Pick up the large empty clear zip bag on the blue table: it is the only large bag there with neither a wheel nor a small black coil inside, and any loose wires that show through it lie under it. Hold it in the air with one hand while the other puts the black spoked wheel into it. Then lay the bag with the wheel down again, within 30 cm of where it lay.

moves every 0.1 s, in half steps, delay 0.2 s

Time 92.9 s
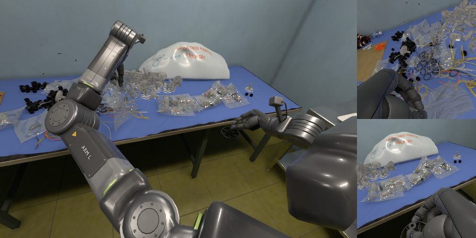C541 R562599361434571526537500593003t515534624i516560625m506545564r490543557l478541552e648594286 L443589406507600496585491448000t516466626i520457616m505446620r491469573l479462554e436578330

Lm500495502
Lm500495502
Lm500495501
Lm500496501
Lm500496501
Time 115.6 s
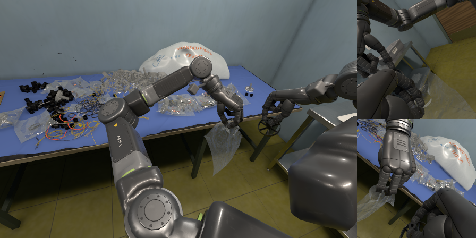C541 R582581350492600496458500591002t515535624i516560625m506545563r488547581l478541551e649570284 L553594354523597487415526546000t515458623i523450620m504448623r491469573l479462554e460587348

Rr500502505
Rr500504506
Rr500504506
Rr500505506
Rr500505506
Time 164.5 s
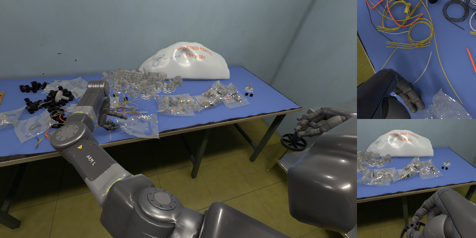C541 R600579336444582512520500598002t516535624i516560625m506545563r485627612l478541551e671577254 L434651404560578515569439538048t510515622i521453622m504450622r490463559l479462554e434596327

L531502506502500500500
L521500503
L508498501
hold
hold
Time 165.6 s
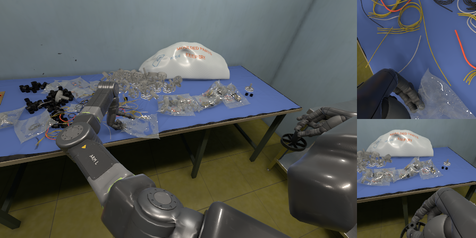C541 R600579336444582512520500598002t516535624i516560625m506545563r485627612l478541551e671577254 L442652406560578516569439538048t510515622i521453622m504450622r490463559l479462554e436598329

L514498502
L508496499
hold
hold
hold
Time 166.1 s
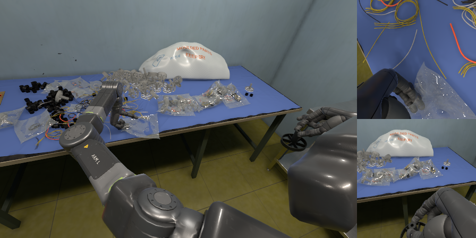C541 R600579336444582512520500598002t515535624i516560625m506545563r485627612l478541551e671577254 L445652407560578516569439538048t510515622i521453622m504450622r490463559l479462554e437599330

hold
Lt501492502
Lt503487503
Lt504476504
Lt503476503
Lt503474501
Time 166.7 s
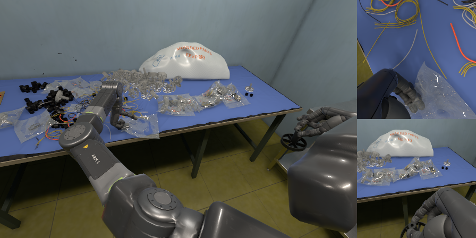C541 R600579336444582512520500598002t516535624i516560625m506545563r485627612l478541551e671577254 L445652407560578516569439538029t513495626i521453622m504450622r490463559l479462554e437599330

Lt503473498
Lt504473495
Lt504476494
Lt503479494
hold
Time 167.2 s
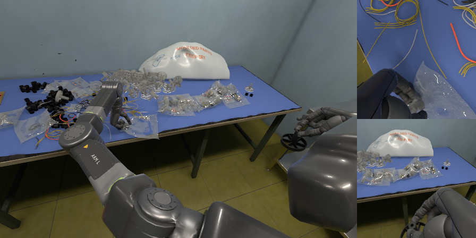C541 R600579336444582512520500598002t516535624i516560625m506545563r485627612l478541551e671577254 L445652407560578516569439538000t516464624i521451623m504450622r490463559l479462554e437599330

hold
hold
Li499506497
Lt503490497
Lt503487495
hold
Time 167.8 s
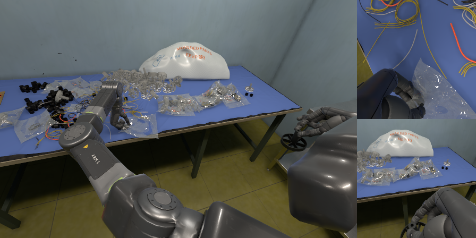C541 R600579336444582512520500598002t516535624i516560625m506545563r485627612l478541551e671577254 L445652407560578516569439538000t516458623i521445624m504448622r490463559l479462554e437599330

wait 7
Li499510496m501507495
hold
hold
Lm500506495
Li500509496
Lm500506495
Lm500505496
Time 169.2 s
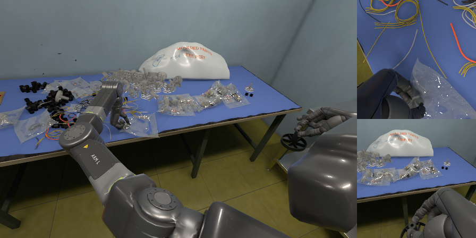C541 R600579336444582512520500598002t515535624i516560625m506545563r485627612l478541551e671577254 L445652407560578516569439538000t518458624i521445624m505452618r490463559l479462554e437599330

Li499510496
hold
hold
L502492498
L504486499498502500500
L506474499498504502500
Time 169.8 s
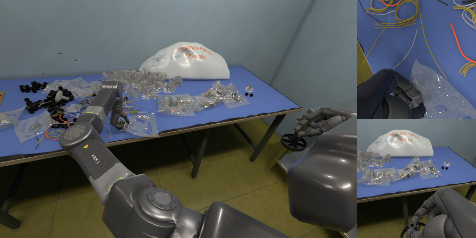C541 R600579336444582512520500598002t516535624i516560625m506545563r485627612l478541551e671577254 L445652407560578516569439538000t518458623i521445624m504454616r490463559l479462554e437599330

L508462501501506506500
L512446502504512512500
L519430503505518518500
L525418506505526523500
L527410508508532527500
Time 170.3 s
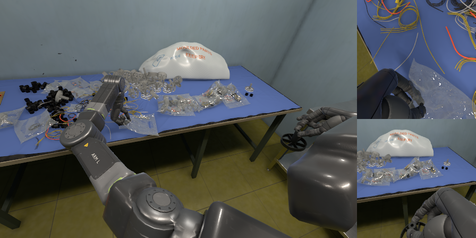C541 R600579336444582512520500598002t516535624i516560625m506545563r485627612l478541551e671577254 L447642408556582512576444532000t518458623i521445624m504454616r490463559l479462554e438596331

L529410506512538527500
L527412504516540524500
L522414501520542523500
L518418499521544521500
L516422498521546519500e484478486
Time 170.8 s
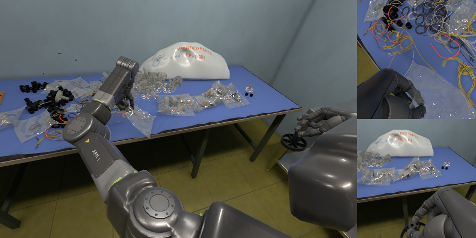C541 R600579336444582512520500598002t516535624i516560625m506545563r485627612l478541551e671577254 L453622410539592506592461500000t518458624i521446624m504454616r490463559l479462554e439592334

L516424498523548517500
L516424498523546517500i499509496
L516424498523546517500
L516430498520542515500
L512440496518536512500
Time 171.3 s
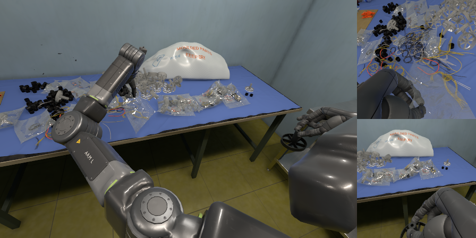C541 R600579336444582512520500598002t516535624i516560625m506545563r485627612l478541551e671577254 L456604410527596511588479458000t518458623i521445624m504454616r490463559l479462554e435587330

L510456497513526508500i499510496
L506468497509518507500
L504484497505510503500
L502492498
hold
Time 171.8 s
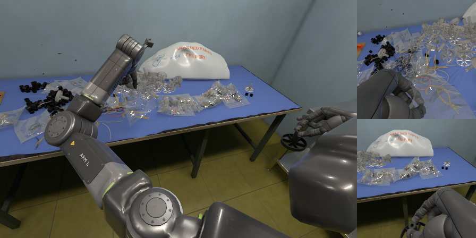C541 R600579336444582512520500598002t516535624i516560625m506545563r485627612l478541551e671577254 L458594410523596515578491439000t518458623i521445624m504454616r490463559l479462554e434586328

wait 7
Lm501501501
Lm499490506
Lm500491505
Lm500489506
Lm501489505
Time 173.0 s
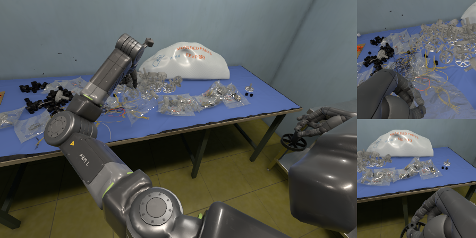C541 R600579336444582512520500598002t516535624i516560625m506545563r485627612l478541551e671577254 L458594410523596515579491439000t517458623i521446624m504447621r490463559l479462554e434586328

Lm501489505
Lm500488504
Lm500488503
Lm500489502
Lm500490501
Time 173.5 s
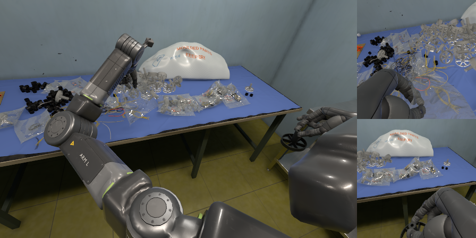C541 R600579336444582512520500598002t516535624i516560625m506545563r485627612l478541551e671577254 L458594410523596515579491439006t517458623i521446624m504429629r490463559l479462554e434586328

Lm500491500
Lm500491500
Lm500491499
Lm500491499
Lm500491499
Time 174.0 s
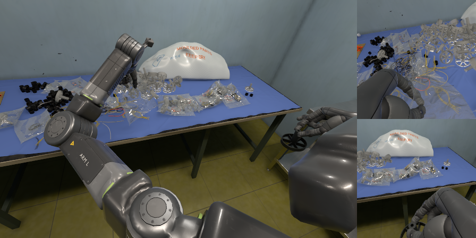C541 R600579336444582512520500598002t516535624i516560625m506545563r485627612l478541551e671577254 L458594410523596515579491439014t517458623i521446624m504413629r490463559l479462554e434586328

Lm500491499
Lm500491498
Lm500492498
Lm500492498
hold
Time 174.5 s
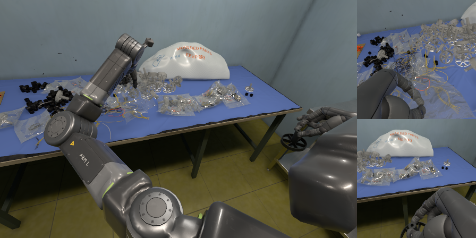C541 R600579336444582512520500598002t516535624i516560625m506545563r485627612l478541551e671577254 L458594410523596515579491439022t517458623i521446624m504397627r490463559l479462554e434586328

hold
hold
hold
hold
hold
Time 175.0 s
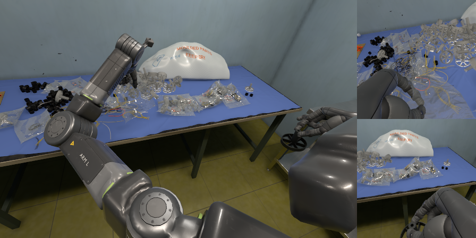C541 R600579336444582512520500598002t516535624i516560625m506545563r485627612l478541551e671577254 L458594410523596515579491439024t517458623i521446624m504394626r490463559l479462554e434586328

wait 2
Lm500488497
hold
Lm500488496
Lm500488495
Lm500488495
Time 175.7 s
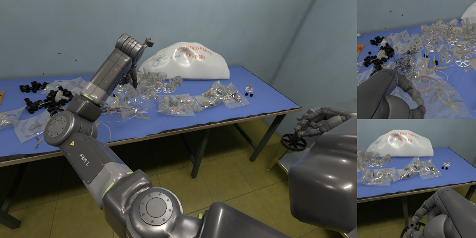C541 R600579336444582512520500598002t516535624i516560625m506545563r485627612l478541551e671577254 L458594410523596515579491439029t517458623i521446624m504383623r490463559l479462554e434586328

Lm500491496
Lm500493497
Lm500494498
Lm499495498
Lm499495498
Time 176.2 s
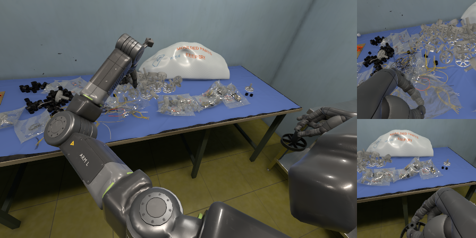C541 R600579336444582512520500598002t516535624i516560625m506545563r485627612l478541551e671577254 L458594410523596515579491439036t517458623i521446624m505368618r490463559l479462554e434586328

Lm499494497
Li500509496
hold
hold
Li499510495
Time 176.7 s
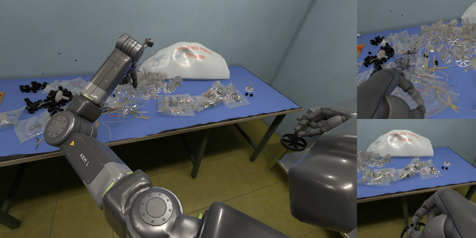C541 R600579336444582512520500598002t516535624i516560625m506545563r485627612l478541551e671577254 L458594410523596515579491439038t518457623i522445624m505363616r490463559l479462554e434586328

hold
L509494495502504500500i499511495
L519492491502510500500
L538490482504520499500m500498498
L557486476506530499500
L578480468508542499500
L590478465510548499500
